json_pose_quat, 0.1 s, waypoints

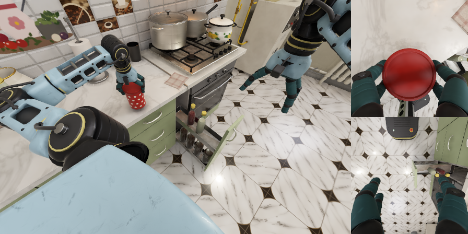R 516 95 1112, 0 0 -100, 0 100 0, 112, tips 19 -66 131, 19 66 131, -19 66 131, -19 -66 131. L 290 570 972, 15 21 -97, 83 -55 1, 84, tips 19 49 131, 19 -51 132, -19 -47 131, -19 46 131. Camera 104 59 1386, 42 46 -79, 74 -68 0
{"right": {"position": [0.516, 0.095, 1.112], "rotation": [0.001, 0.000, -1.000, 0.001], "gripper": 0.112, "thumb": [0.019, -0.066, 0.131], "index": [0.019, 0.066, 0.131], "middle": [-0.019, 0.066, 0.131], "ring": [-0.019, -0.066, 0.131]}, "left": {"position": [0.290, 0.570, 0.972], "rotation": [0.059, -0.873, -0.469, -0.118], "gripper": 0.084, "thumb": [0.019, 0.049, 0.131], "index": [0.019, -0.051, 0.132], "middle": [-0.019, -0.047, 0.131], "ring": [-0.019, 0.046, 0.131]}}

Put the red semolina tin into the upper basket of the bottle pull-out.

{"right": {"position": [0.516, 0.095, 1.113]}, "left": {"position": [0.301, 0.558, 1.013], "rotation": [0.060, -0.874, -0.468, -0.116], "gripper": 0.069, "thumb": [0.019, 0.025, 0.130], "index": [0.019, -0.011, 0.128], "middle": [-0.019, -0.006, 0.124], "ring": [-0.019, 0.006, 0.124]}}
